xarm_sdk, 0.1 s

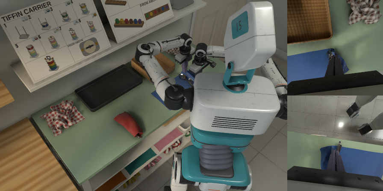R 451 81 845, 9 -9 -99, -72 68 -13, 2. L 547 162 843, 12 -11 -99, 72 -68 16, 2. Base. Camera -703 302 1942, 67 7 -74, 11 -99 0
right.set_servo_cartesian([450.7, 80.8, 845.2, -172.7, -0.3, -133.1])
right.set_gripper_position(14)
left.set_servo_cartesian([546.7, 161.7, 843.0, 170.9, -0.1, 46.8])
left.set_gripper_position(14)
base.move(0.0, 0.0, 0.0)

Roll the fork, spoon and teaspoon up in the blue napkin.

right.set_servo_cartesian([442.6, 89.2, 841.2, -171.3, -0.2, -133.1])
right.set_gripper_position(28)
left.set_servo_cartesian([539.5, 169.4, 840.9, 168.4, 0.1, 46.8])
left.set_gripper_position(0)
